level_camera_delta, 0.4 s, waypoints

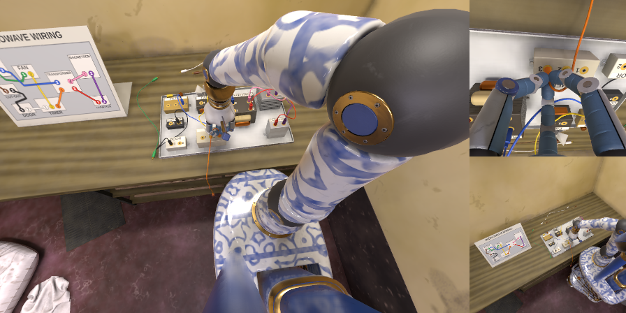R -53 526 334, -9 100 2, -95 -9 30, 1, tips 0 -7 146, 9 5 146, -7 4 145. Base. Head -7 66. Camera 1456, 0 91 41, 100 0 0

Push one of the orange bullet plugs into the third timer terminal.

R499515501500500500499t500508496i487493493m510495494 B500500500
